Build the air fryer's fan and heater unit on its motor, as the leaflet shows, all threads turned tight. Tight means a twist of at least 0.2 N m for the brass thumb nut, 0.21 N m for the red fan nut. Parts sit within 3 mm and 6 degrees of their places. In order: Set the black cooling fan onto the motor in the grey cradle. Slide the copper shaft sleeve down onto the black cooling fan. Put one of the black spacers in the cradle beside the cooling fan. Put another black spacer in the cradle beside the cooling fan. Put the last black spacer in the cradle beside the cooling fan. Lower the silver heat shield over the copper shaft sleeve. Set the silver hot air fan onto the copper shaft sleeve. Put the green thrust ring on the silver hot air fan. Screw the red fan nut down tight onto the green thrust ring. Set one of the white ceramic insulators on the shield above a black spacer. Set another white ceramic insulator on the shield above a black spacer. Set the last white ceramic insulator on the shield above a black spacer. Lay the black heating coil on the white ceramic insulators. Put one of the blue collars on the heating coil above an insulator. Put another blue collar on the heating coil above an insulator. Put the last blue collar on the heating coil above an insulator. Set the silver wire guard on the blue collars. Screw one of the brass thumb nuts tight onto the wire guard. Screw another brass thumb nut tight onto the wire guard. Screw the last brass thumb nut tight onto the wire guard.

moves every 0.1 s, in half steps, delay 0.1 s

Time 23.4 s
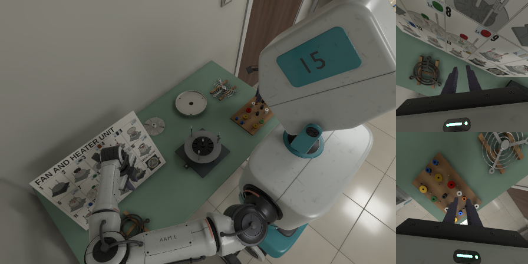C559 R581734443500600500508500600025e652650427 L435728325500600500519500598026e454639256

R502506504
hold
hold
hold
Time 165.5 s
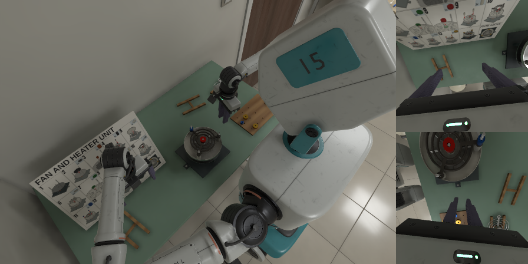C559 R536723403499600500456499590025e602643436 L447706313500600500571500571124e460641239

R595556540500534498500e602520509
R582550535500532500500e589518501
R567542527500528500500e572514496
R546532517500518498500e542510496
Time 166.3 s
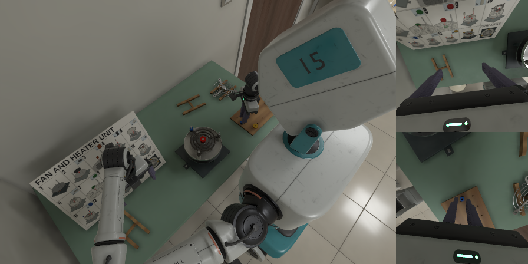C559 R558737412500600500483500598025e626649436 L447706313500600500571500571124e460641239

hold
hold
R500516500
R500530500
R500532500
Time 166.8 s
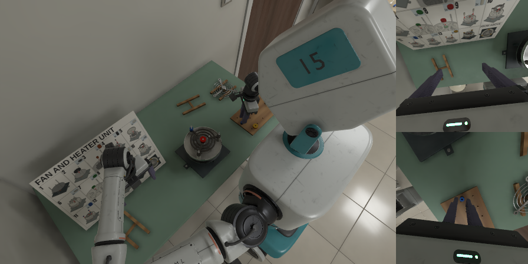C559 R558739412500600500483500598025e625650436 L447706313500600500571500571124e460641239

R500528502
R500518500
R500508500
hold
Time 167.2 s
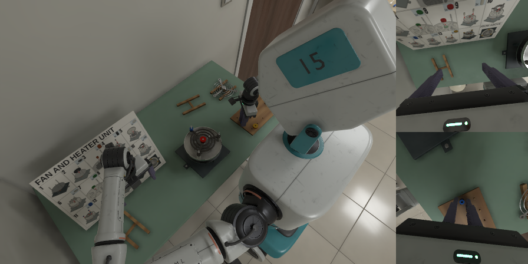C559 R558745412500600500483500598025e624652436 L447706313500600500571500571124e460641239

hold
R500500500500500500475
hold
hold
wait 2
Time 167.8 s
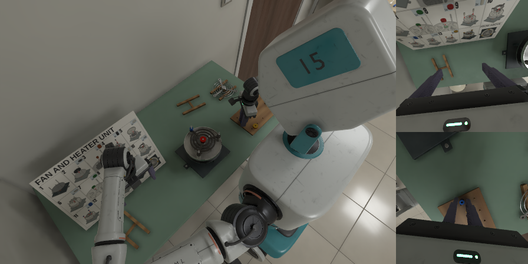C559 R558745412500600500483500598015e624652436 L447706313500600500571500571124e460641239

hold
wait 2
R498486498
R493468493
R477448476
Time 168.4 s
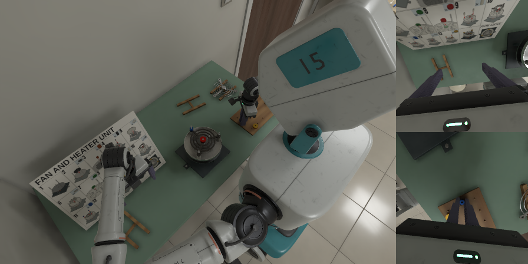C559 R557743412500600500483500598015e624651436 L447706313500600500571500571124e460641239

R457432458
R444426444e428462504
R437424436
R434422433
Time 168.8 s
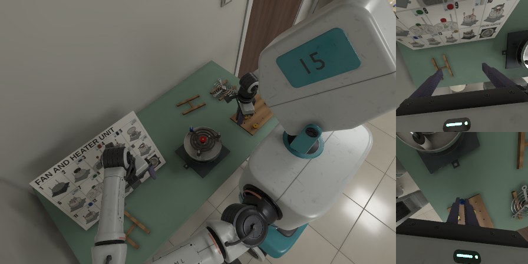C559 R549730403500600500483500598015e614646437 L447706313500600500571500571124e460641239

R434424433
R437428436
R441432440
R451450451
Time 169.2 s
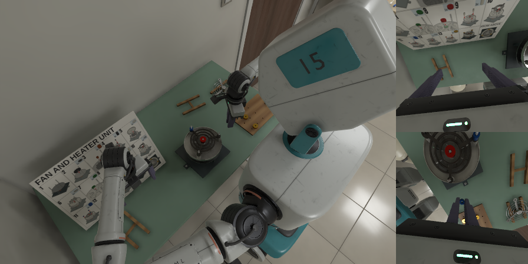C559 R533711387500600500483500598015e590636432 L447706313500600500571500571124e460641239

R460472460e449476475
R453486455
R439494440
R426500425
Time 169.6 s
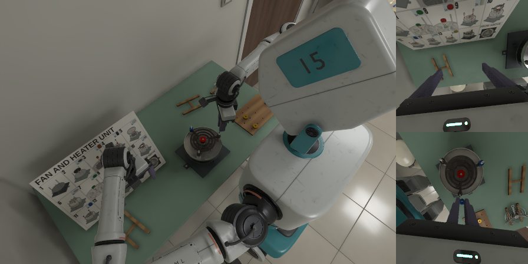C559 R524705378501600500483500598015e580632427 L447706313500600500571500571124e460641239

R419502418
R426504425
R439508438
R462512460
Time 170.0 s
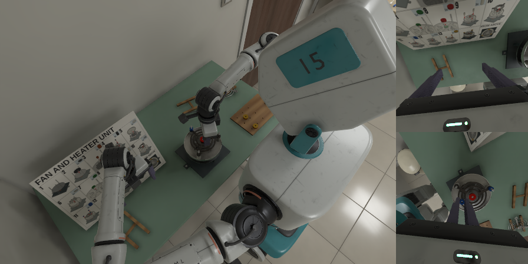C559 R506705359501600500483500598015e557633410 L447706313500600500571500571124e460641239

R480514482
R491512495
R498508498
hold
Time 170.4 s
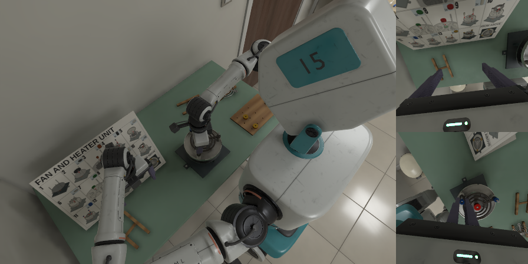C559 R502708355500600500483500598015e555634407 L447706313500600500571500571124e460641239

hold
hold
R500502500
R500504500
R500506500
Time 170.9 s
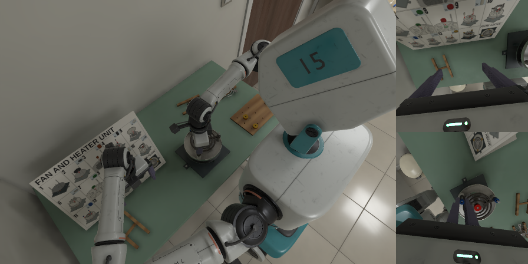C559 R502709355500600500483500598015e555635408 L447706313500600500571500571124e460641239

R500506502
R500508500
R500508500
R500506500
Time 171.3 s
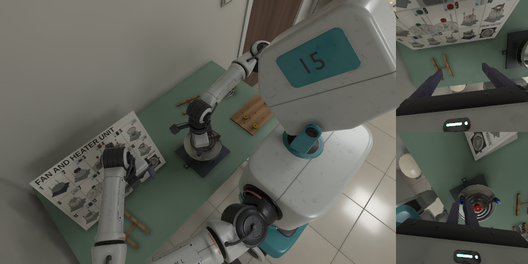C559 R502710355500600500483500598015e555635408 L447706313500600500571500571124e460641239

hold
hold
hold
R500514500
R500526500
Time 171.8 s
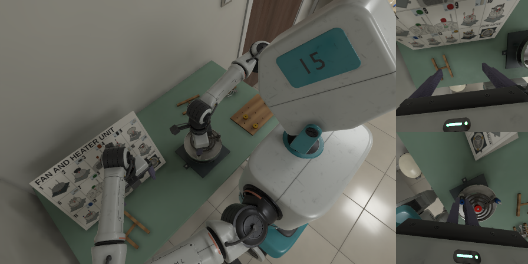C559 R502711355500600500483500598015e555636408 L447706313500600500571500571124e460641239

R500526500
R500520500
R500514500
R500508500500500500510
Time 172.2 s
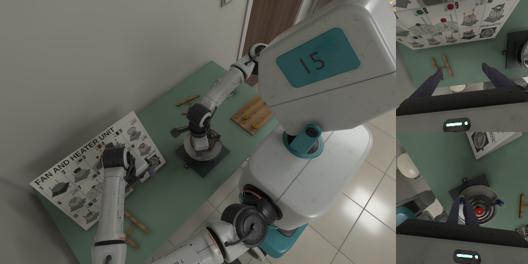C559 R502716355500600500483500598015e554639408 L447706313500600500571500571124e460641239

R500504500500500500506
hold
hold
hold
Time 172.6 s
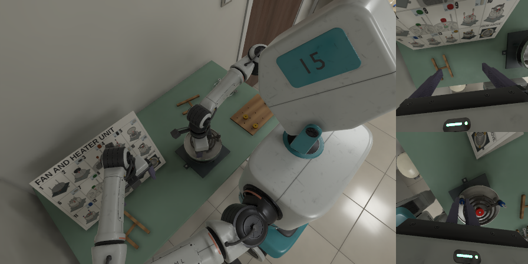C559 R502717355500600500483500598021e554639408 L447706313500600500571500571124e460641239

hold
R500484500
R500468500
R502458504
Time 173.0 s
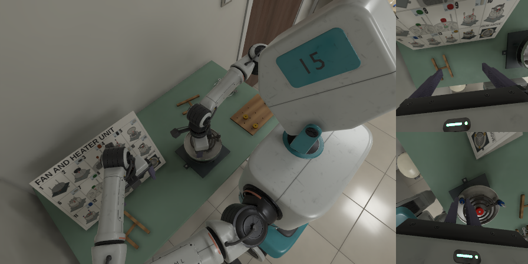C559 R502715355500600500483500598021e554638408 L447706313500600500571500571124e460641239

R511454511500502500504
R535464530500510500500
R560480552500520500500
R578492570500526500500
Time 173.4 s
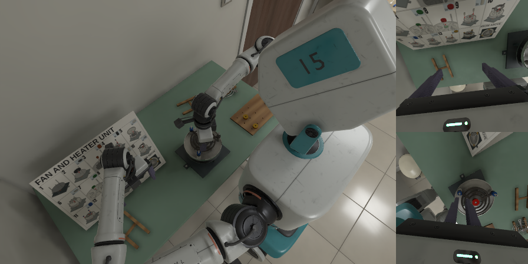C559 R507706360500600500488500599021e559634411 L447706313500600500571500571124e460641239

R589500579500528498500
R591504581500526498500e601494562
R591508581500526498500e608494553
R591518581500528498500e614508546
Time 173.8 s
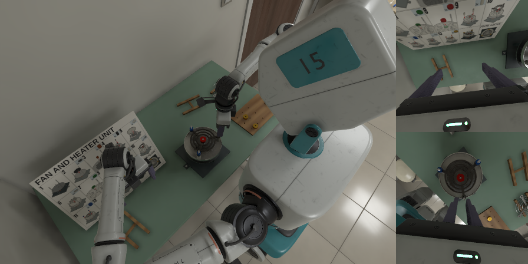C559 R529706379499600500511500599025e585632429 L447706313500600500571500571124e460641239

R589528579500528498500
R589536577502528498500
R587538577502528498500
R587538577500528498500
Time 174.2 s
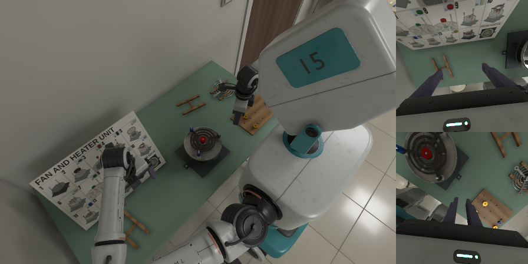C559 R549714397499600500533501594025e613637436 L447706313500600500571500571124e460641239

R587538577500528498500
R587538577502528498500
R587538577502526498500e616524472
R586540575502526498500
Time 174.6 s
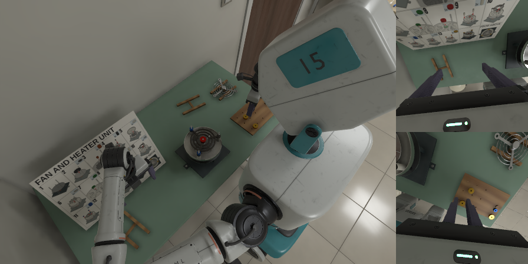C559 R568722414500600499552501585025e641645432 L447706313500600500571500571124e460640239

R585538577502528500500
R585538577502528500500
R585538575502526498500
R573534567500526498500
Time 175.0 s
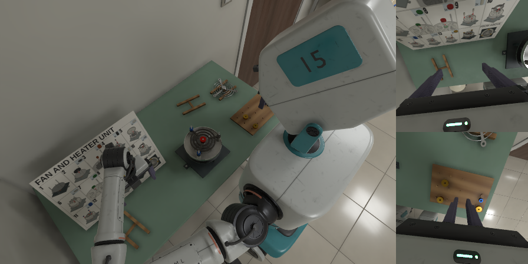C559 R587731431500600500569500572025e660649422 L447706313500600500571500571124e460640239

R560530554500524500500
R540524536502514500500
R524518520
R509510509
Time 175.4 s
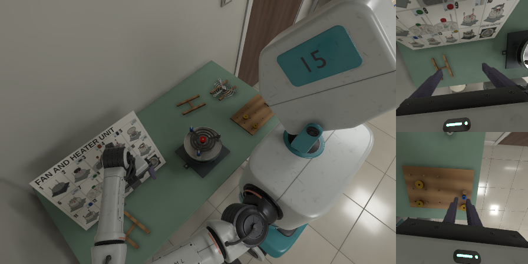C559 R597737440500600500577500564025e666650417 L447706313500600500571500571124e460640239

R502506504
hold
hold
hold
R500516500
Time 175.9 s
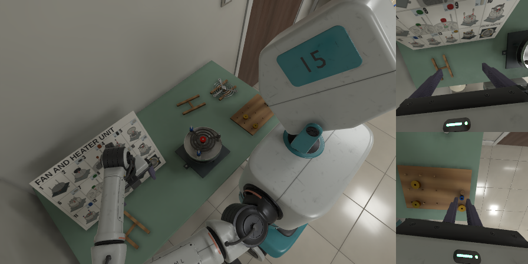C559 R597737441500600500577500564025e666650418 L447706313500600500571500571124e460640239

R500530500
R498532500
R500526500
R500518500
